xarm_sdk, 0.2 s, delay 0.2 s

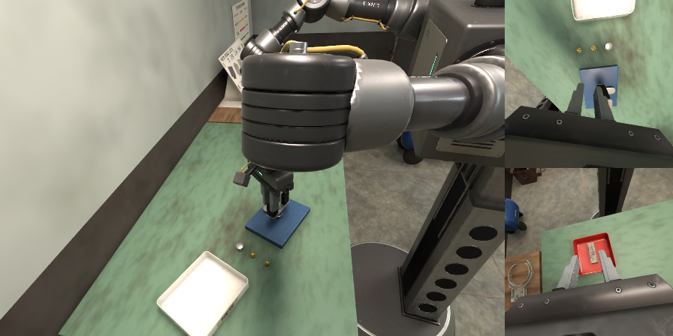R 482 -153 182, -64 -8 -77, -12 99 0, 36. L 434 306 171, 0 -1 -100, 79 -61 1, 20. Camera 299 743 640, 29 -73 -62, -94 -32 -7
right.set_servo_cartesian([482.4, -152.7, 181.7, -179.7, -40.0, -173.2])
right.set_gripper_position(280)
left.set_servo_cartesian([434.1, 306.3, 170.8, 179.7, 0.2, 52.5])
left.set_gripper_position(151)

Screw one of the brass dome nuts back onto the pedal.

right.set_servo_cartesian([482.6, -153.8, 181.3, -179.8, -39.9, -173.2])
left.set_servo_cartesian([430.6, 365.5, 91.6, 179.8, -0.2, 39.4])
